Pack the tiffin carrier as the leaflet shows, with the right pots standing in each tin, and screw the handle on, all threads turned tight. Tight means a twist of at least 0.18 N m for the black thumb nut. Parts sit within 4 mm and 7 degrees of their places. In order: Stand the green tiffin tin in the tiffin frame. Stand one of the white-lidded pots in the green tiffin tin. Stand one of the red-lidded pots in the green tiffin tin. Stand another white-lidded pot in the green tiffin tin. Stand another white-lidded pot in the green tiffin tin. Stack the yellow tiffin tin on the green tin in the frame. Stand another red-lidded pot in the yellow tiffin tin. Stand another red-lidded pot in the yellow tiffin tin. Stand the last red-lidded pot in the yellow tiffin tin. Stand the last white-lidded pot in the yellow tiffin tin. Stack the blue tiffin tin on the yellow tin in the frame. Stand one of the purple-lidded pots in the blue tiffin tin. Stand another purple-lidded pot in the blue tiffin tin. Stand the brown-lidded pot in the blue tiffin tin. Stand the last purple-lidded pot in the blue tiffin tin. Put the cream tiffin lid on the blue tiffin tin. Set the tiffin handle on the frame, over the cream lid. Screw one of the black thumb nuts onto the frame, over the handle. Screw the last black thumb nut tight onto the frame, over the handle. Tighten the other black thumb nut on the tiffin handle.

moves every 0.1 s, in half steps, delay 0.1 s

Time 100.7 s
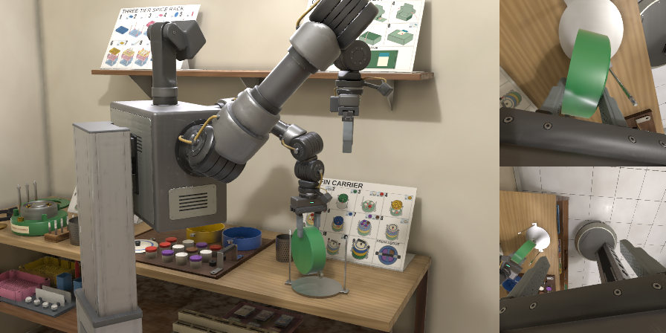C510 R558546584500600500480500402110e543473522 L547634687501600500409501460048e498534711

L490498535500458500500
L489498531500460500500
L485498531500460502500
L482498527500460502500e481502525
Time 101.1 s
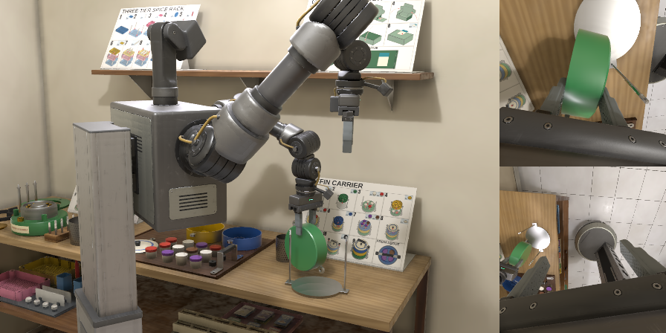C510 R558546584500600500480500402110e543473522 L545634694501600500424500435048e495536716

L479498524500460500500e478500528
L472500521500460500500e475502531
L468500520500460500500e473504531
L465500515500460500500e472502530
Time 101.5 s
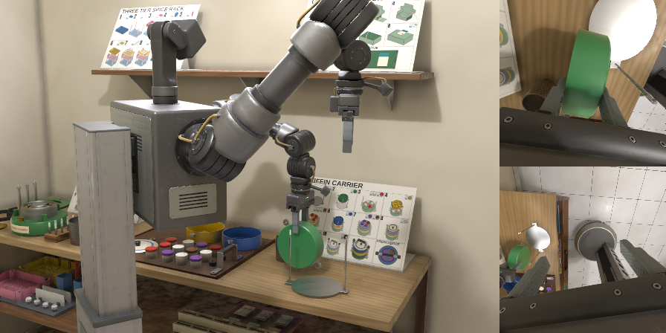C510 R558546584500600500480500402110e543472522 L541634699500600500446500416048e491537721

L462498512500458500500
L457500509498458500500
L454498507498460500500
L452502506500460502500
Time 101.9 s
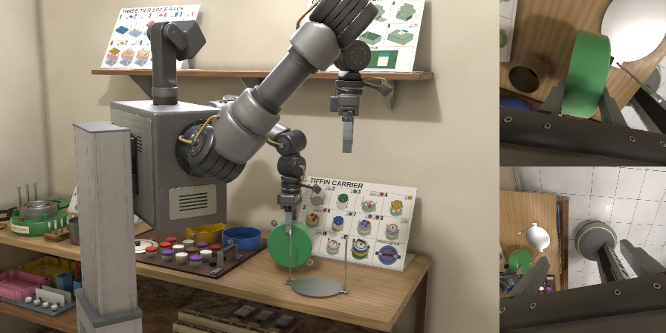C510 R558546584500600500480500402110e543473522 L533634702501600500473500404048e484538728

L452500506500460502500
L451500504500460500500
L452500506500460500500
L450504506498460500500
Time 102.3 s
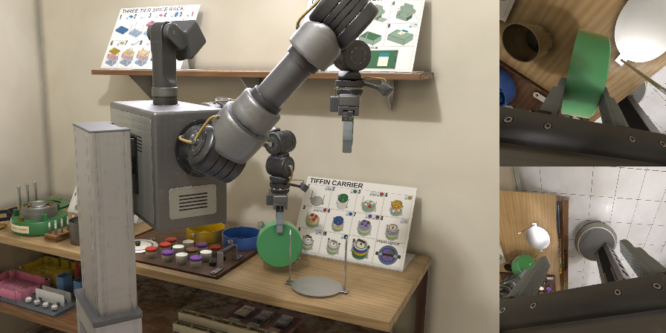C510 R558546584500600500480500402110e543473522 L523634703500600500502500400048e478540734

L452506506498460500500
L466518504500472500500e479512515
L482530500500484500500e497516505
L492530500
